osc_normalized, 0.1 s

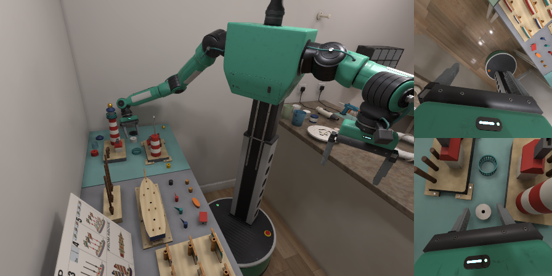R 264 -706 47, 18 51 -84, 95 -32 1, 64. L 443 420 451, 0 0 -100, 0 -100 0, 110. Base. Camera 1039 357 782, -73 -47 -50, -57 82 7

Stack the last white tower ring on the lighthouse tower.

[-0.001, -0.001, -0.049, 0.000, 0.000, 0.000, -0.04, 0.000, 0.000, 0.000, 0.000, 0.000, 0.000, -1.00, 0.000, 0.000, 0.000]
